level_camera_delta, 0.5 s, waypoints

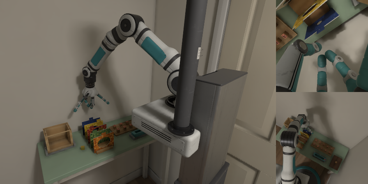R -314 486 1034, -8 99 12, -56 -15 82, 12, tips 0 -15 147, 113 -37 129, 8 11 147, -8 11 147, -113 -37 129. Camera 711, 1 34 94, 100 -2 0

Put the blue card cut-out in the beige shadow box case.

R496568500500500501501t500500500i500500500m500500500r500500500l500500500
